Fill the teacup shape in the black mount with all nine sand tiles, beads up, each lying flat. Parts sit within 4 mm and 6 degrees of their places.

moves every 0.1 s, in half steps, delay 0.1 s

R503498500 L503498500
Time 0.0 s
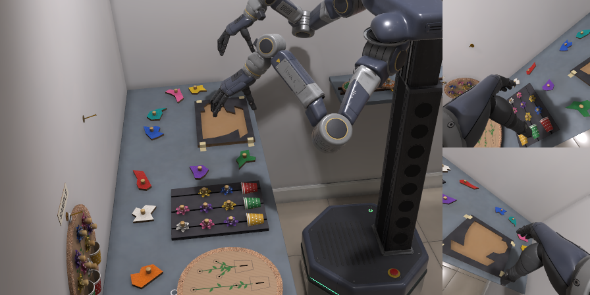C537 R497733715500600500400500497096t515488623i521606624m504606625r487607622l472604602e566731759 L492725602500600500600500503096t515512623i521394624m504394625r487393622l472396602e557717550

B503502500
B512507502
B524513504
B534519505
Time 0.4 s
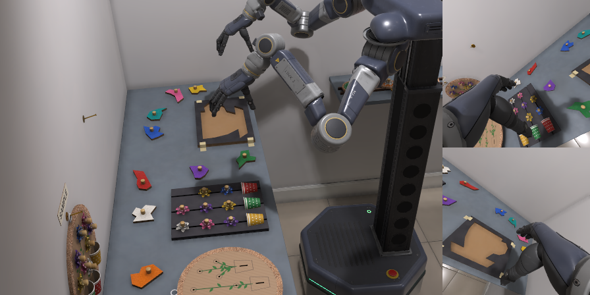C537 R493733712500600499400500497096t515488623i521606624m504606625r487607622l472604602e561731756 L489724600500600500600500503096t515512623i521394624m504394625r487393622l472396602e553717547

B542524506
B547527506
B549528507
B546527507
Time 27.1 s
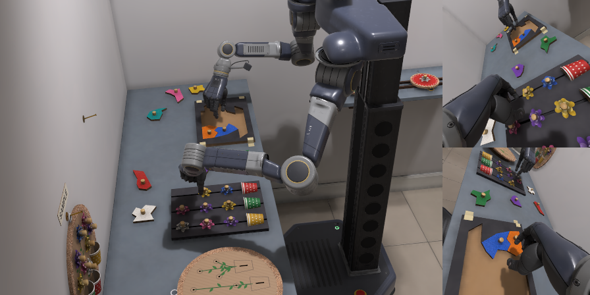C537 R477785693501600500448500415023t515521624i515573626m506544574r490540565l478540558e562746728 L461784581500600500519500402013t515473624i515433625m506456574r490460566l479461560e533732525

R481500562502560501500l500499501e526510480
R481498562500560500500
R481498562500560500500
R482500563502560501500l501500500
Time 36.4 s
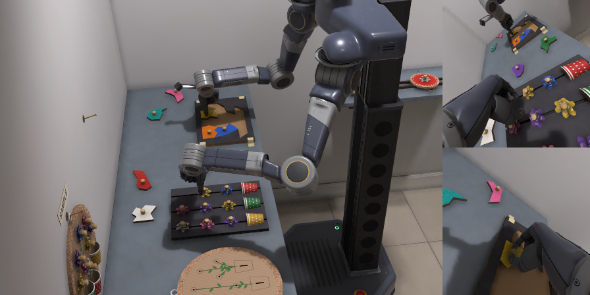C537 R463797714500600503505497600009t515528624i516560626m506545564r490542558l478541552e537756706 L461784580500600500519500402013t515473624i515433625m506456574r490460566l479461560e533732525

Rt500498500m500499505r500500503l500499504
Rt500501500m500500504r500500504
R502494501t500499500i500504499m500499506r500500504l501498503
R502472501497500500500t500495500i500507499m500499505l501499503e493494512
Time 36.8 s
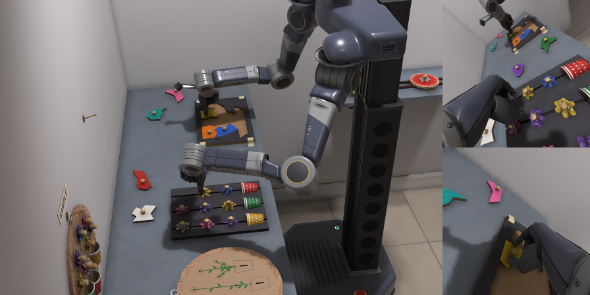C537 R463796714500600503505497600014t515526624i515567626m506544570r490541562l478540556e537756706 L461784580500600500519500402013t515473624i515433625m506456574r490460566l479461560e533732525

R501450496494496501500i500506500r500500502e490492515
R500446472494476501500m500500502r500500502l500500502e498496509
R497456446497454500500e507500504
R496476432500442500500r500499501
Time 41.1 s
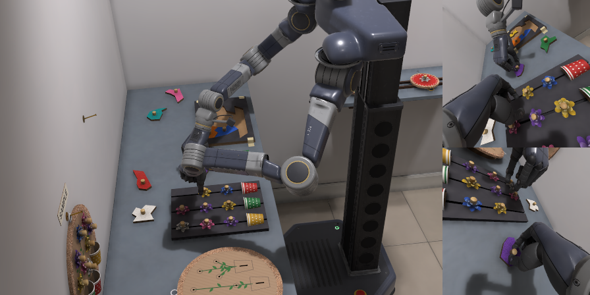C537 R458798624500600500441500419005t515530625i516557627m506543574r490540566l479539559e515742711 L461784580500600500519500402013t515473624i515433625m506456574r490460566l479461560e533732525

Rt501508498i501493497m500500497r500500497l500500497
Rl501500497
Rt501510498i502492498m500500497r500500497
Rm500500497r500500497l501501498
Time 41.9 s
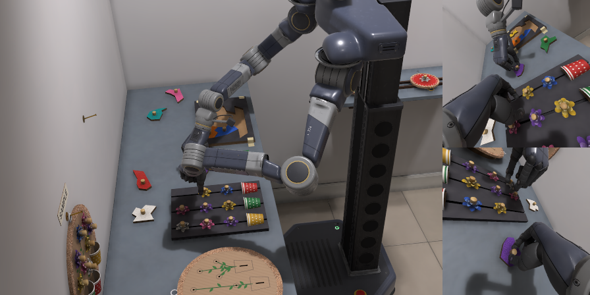C537 R459797624500600500441501419004t515531624i517556626m507543568r491540560l479540554e514742712 L461784580500600500519500402013t515473624i515433625m506456574r490460566l479461560e533732525

R508440528500522500500t502508498m500501498r499501498l500501498e509494520
R514448553500542500500e539514524
R520470568500554500500e563532518
R520488573500560500500i501492497m500500499r500502499e575540509
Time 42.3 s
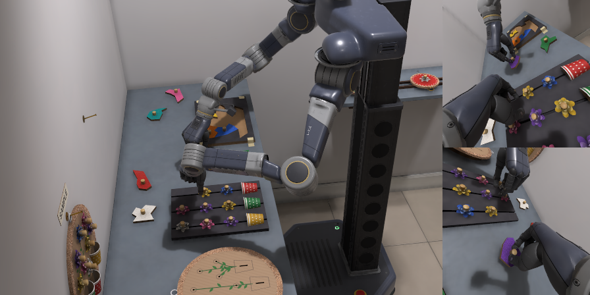C537 R460786631500600500425500433004t515531625i517556626m506544565r490541558l479541552e522744716 L461784580500600500519500402013t515473624i515433625m506456574r490460566l479461560e533732525

R521498576500562500500e578540499
R521500576500562500500e574536491
R521500576501562498500
R521500576501562498500
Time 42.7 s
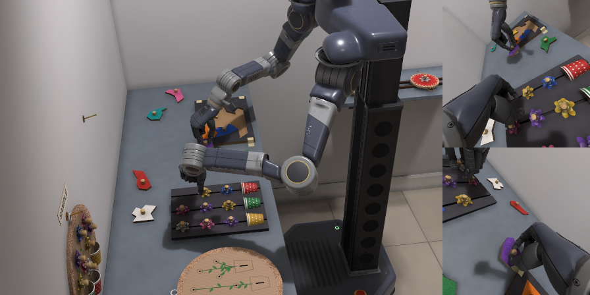C537 R464785648500600499403500474004t515531625i517556626m507544565r490542557l479541552e539753715 L461784580500600500519500402013t515473624i515433625m506456574r490460566l479461560e533732525

R521502576501562498500
R521502576503562500500
R522502577503562500500e539512480
R522502577501562498500e531510484
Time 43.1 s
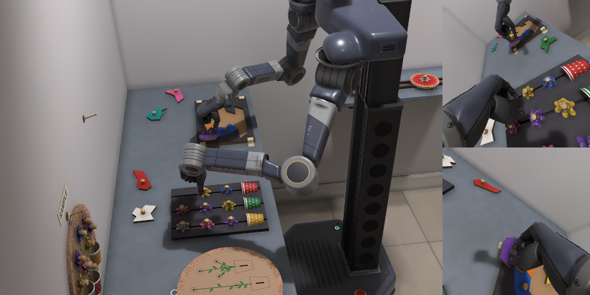C537 R468785664500600500402500521004t515531625i517556626m507544565r490542557l479541552e551757710 L461784580500600500519500402013t515473624i515433625m506456574r490460566l479461560e533732525

R521502576501562498500
R522502575501562498500
R523500576501562498500
R522500577500560500500
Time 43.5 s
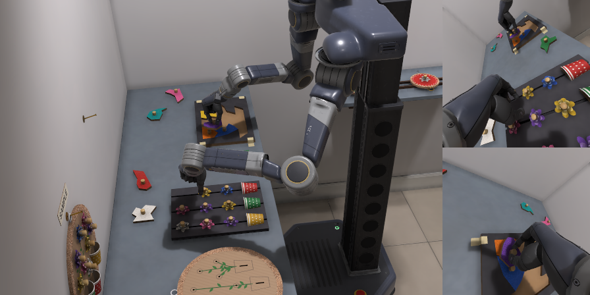C537 R472785681500600500422500563004t515531625i517556626m507544565r490542557l479541552e556759705 L461784580500600500519500402013t515473624i515433625m506456574r490460566l479461560e533732525

R521502576500560500500
R521502576501562498500
R522502575501562498500
R522504575501560498500e481498505
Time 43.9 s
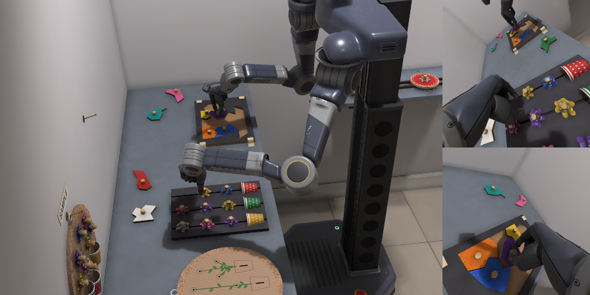C537 R477785698500600499460501591004t515531625i517556626m507544565r490542557l479541552e557761699 L461784580500600500519500402013t515473624i515433625m506456574r490460566l479461560e533732525

R520510568503554500500e482496516
R516520557502544501500
R511532534500526500500
R504534511
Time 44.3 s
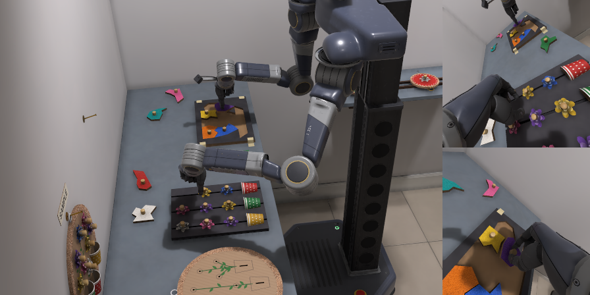C537 R480789711500600500496500600004t515531625i517556626m507544565r490542557l479541552e555761699 L461784580500600500519500402013t515473624i515433625m506456574r490460566l479461560e533732525

R503522500
hold
hold
hold
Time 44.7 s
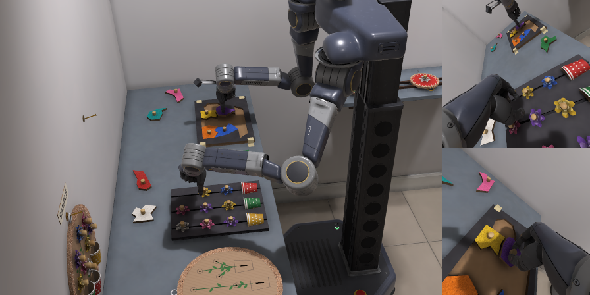C537 R480793712500600500497500600004t515531625i517556626m507544565r490542557l479541552e556761698 L461784580500600500519500402013t515473624i515433625m506456574r490460566l479461560e533732525

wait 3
R502502501500502500500
R503506503500504500500
R504508501
R503510500
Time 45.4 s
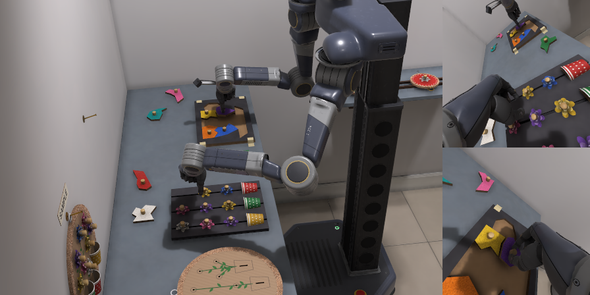C537 R480793712500600500498500600004t515531625i517556626m507544565r490542557l479541552e556761698 L461784580500600500519500402013t515473624i515433625m506456574r490460566l479461560e533732525

R503512500
R502510501
R501508506
R499504507
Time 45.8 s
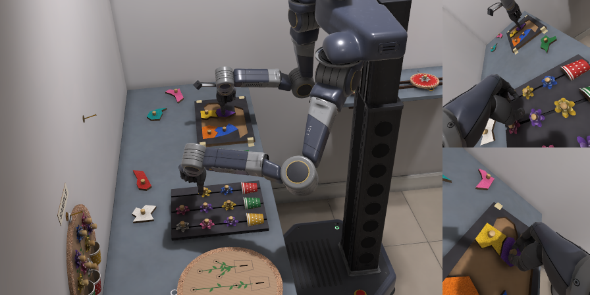C537 R480796712500600500499500600004t515531625i517556626m507544565r490542557l479541552e557761697 L461784580500600500519500402013t515473624i515433625m506456574r490460566l479461560e533732525

R501504506
Rt502509498i500493498
R503502500
hold
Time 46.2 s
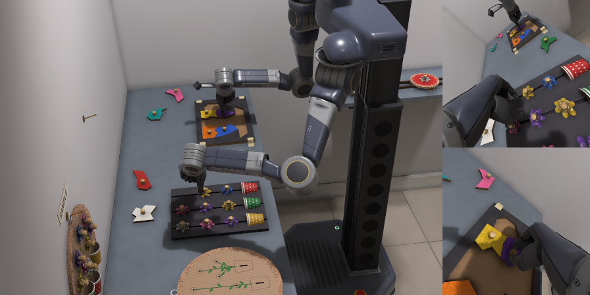C537 R480797713500600500499500600004t516531625i516556626m507544564r490542557l479541552e557761697 L461784580500600500519500402013t515473624i515433625m506456574r490460566l479461560e533732525

hold
R502500501t501504499i501496499
R502498501t500499500i500499500
Rt500498500i500501500
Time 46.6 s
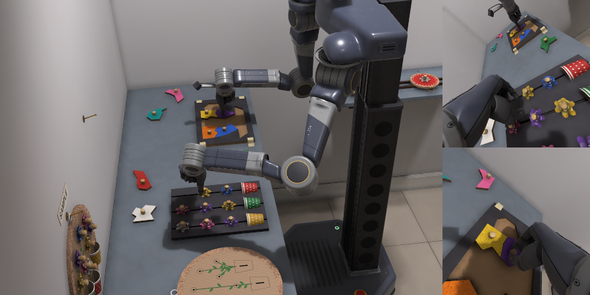C537 R480797713500600500499500600005t515530625i516557626m507544564r490542557l479541552e556761697 L461784580500600500519500402013t515473624i515433625m506456574r490460566l479461560e533732525

Rt500497500i499503500
R503498500t500497500i499504500
Rt500494500i499510499m500500502r500500502l500500502
Rt500498500
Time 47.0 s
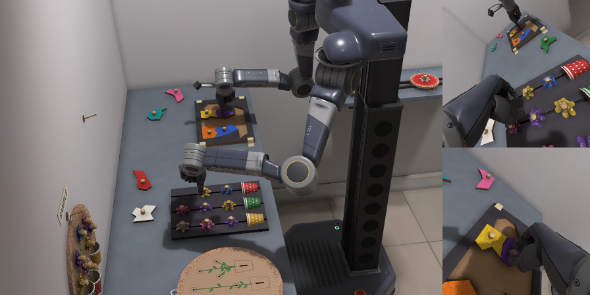C537 R480796713500600500499500600012t515526625i515561626m507544565r490542558l479541553e557761697 L461784580500600500519500402013t515473624i515433625m506456574r490460566l479461560e533732525

Rt500501500i500505500m500497505r500497504l500499505
R502496501t500501500i500503500m500498505r500497504
R503476500t500495500i500506500r500498504l500500503
R505456494500498500500m500500502l500500502e488494521
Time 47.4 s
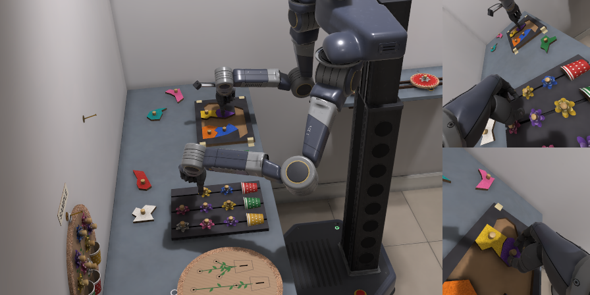C537 R480796713500600500499500600014t515526625i515568626m507542570r490539562l478540557e556761697 L461784580500600500519500402013t515473624i515433625m506456574r490460566l479461560e533732525

R513450462500486500500m500500502r500500502e499498504
R523454431500476500500m500501503e513506477
R526472423500474500500r500501501e525510456
R524490429500476500500r500501501l501499501e524506471
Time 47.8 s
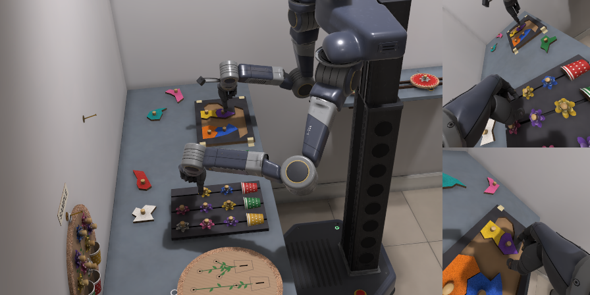C537 R483785700500600500484500599022t515521625i515573626m507543573r490539565l478540559e559762694 L461784580500600500519500402013t515473624i515433625m506456574r490460566l479461560e533732525

R522498432500478500500r500501501e513498506
R525500422500472500500e502494533
R530502403500466500500
R534502391498464499500
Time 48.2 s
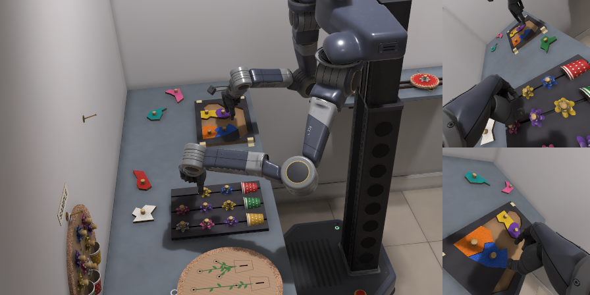C537 R489785683500600501464499593023t515520625i515573626m507543574r490540566l479539560e559761698 L461784580500600500519500402013t515473624i515433625m506456574r490460566l479461560e533732525

R535500387498462499500
R535498387498462499500
R534500388498462499500
R532502400498464499500
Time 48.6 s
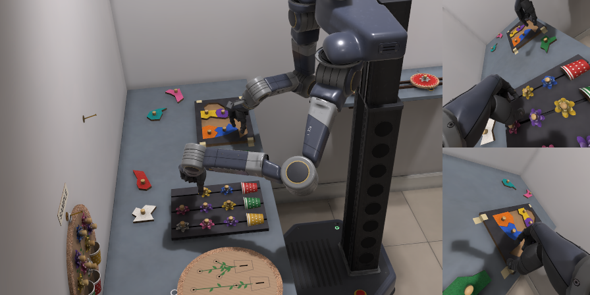C537 R496785658501600500439500579023t515520625i515573626m507543574r490540566l479539560e557762693 L461784580500600500519500402013t515473624i515433625m506456574r490460566l479461560e533732525

R528502412499470502500
R520506434499478502500
R514510457500484500500
R508508481
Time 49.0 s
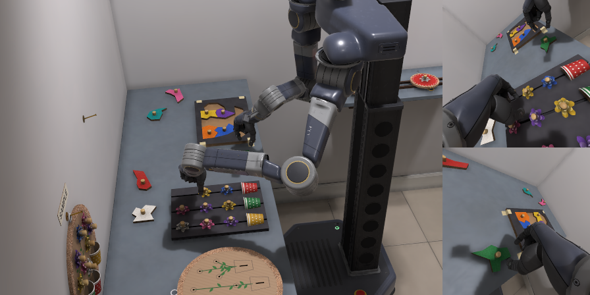C537 R500787642500600501425500567023t515520625i515573626m507543574r490540566l479539560e560763686 L461784580500600500519500402013t515473624i515433625m506456574r490460566l479461560e533732525

R504504495497498500500
hold
hold
hold
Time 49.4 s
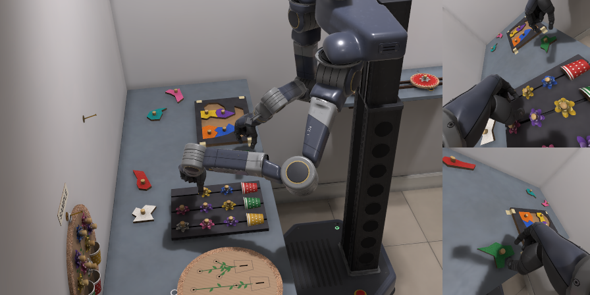C537 R501787641500600500425500566023t515520625i515573626m507543574r490540566l479539560e559763687 L461784580500600500519500402013t515473624i515433625m506456574r490460566l479461560e533732525

hold
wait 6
R497512497t500506500i500494500
R492526491500498500500
R493534489t500506500i500494500
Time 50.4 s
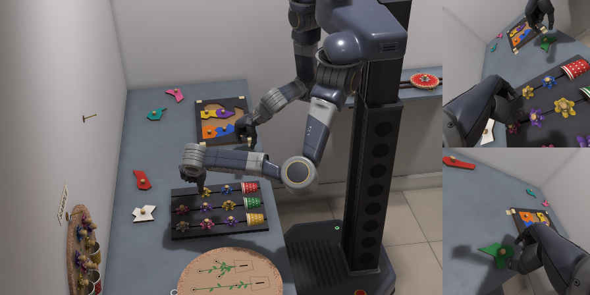C537 R500789641500600500425500566018t515523625i515570626m507543574r490540566l479539560e560763686 L461784580500600500519500402013t515473624i515433625m506456574r490460566l479461560e533732525

R494536492t500505500i500494500
R497532497t500505500i500494500
R500524500t500505500i501493500
R502512501t500505500i501493500 L502498501
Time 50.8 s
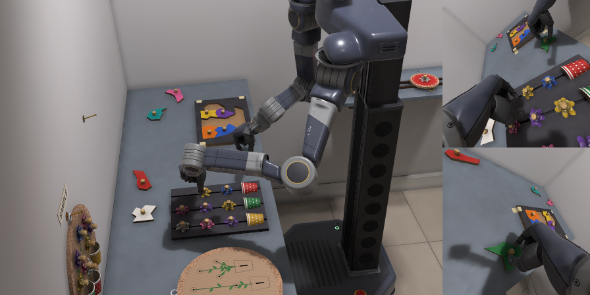C537 R499796639500600500424500565009t515529625i515563626m507543574r490540566l479539560e559763687 L461784580500600500519500402013t515473624i515433625m506456574r490460566l479461560e533732525

Rt500505500i501493500
Rt500502499i500497499
Rt500506498i501493497m500500499r500500499l500500499
Rt500508497i501492496m500500497r500500497l500500497
